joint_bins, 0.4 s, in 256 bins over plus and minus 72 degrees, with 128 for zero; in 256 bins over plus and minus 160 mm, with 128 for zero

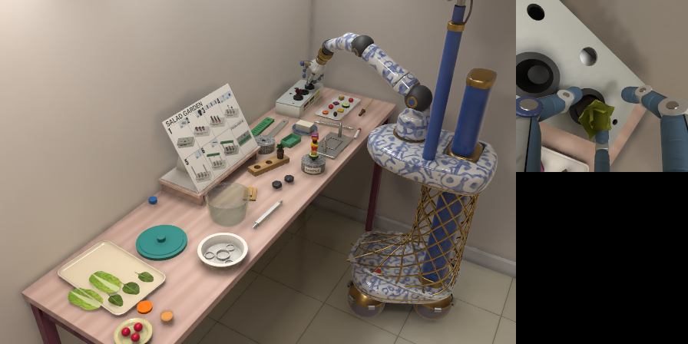R joints 12 60 -30 61 47 40 22, 722 -299 968, 48 -13 -87, 20 -95 25, 54, tips 0 -35 147, 30 17 146, -31 18 146. Torso joints 590. Base. Camera -441 2019 2074, 45 -70 -55, -84 -54 0

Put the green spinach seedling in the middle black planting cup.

123 110 130 146 125 129 118 104 128 128 128 128 128 128 128 128 128 128 128 128 128
